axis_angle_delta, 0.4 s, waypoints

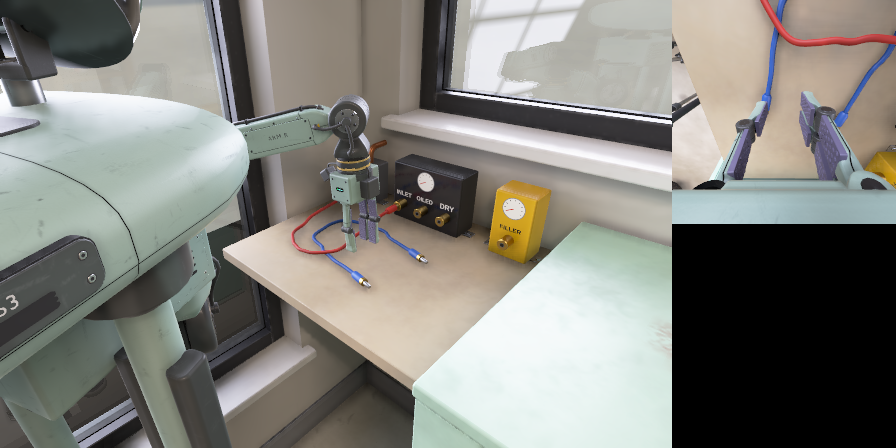R 618 -126 80, -1 -7 -100, 93 -37 1, 42. Base. Camera -79 -386 519, 80 36 -48, 39 -92 -5

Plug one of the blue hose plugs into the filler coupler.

position: -2.7 -0.1 -0.2; rotation: 0.01 0.04 -1.00 13.2
base: 0.1 0.0 0.0
